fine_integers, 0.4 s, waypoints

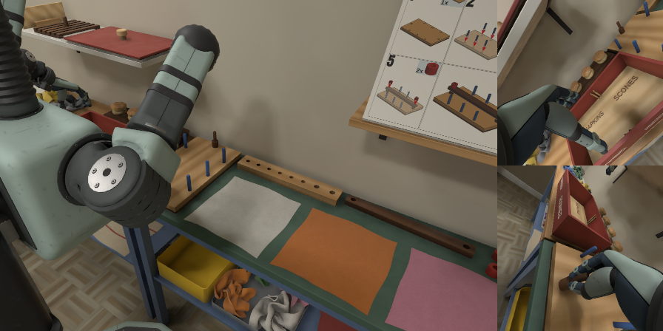R 355 98 67, -2 5 -100, 58 82 2, 3, tips 12 30 104, 20 44 106, 5 47 105, -8 36 47. L 361 423 208, 0 0 -100, -100 0 0, 81, tips 13 10 103, 18 -89 104, 3 -89 105, -11 -90 102. Base. Camera -156 -570 694, 69 44 -58, 55 -84 2
35459,9763,6681,-9410,-29583,-567,265,1182,3036,10421,2023,4426,10568,512,4697,10505,-824,3570,4692,36091,42269,20813,22190,-22198,0,8060,1260,1028,10332,1775,-8898,10427,335,-8947,10526,-1057,-9014,10208,0,0,0

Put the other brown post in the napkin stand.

35480,9776,6182,-9416,-29579,-563,0,1475,4687,9827,1733,3402,10170,471,4036,10182,-820,3496,4756,36071,42256,20827,22192,-22199,-7,8060,1259,1027,10332,1776,-8897,10428,335,-8946,10526,-1057,-9014,10208,-1,1,-3
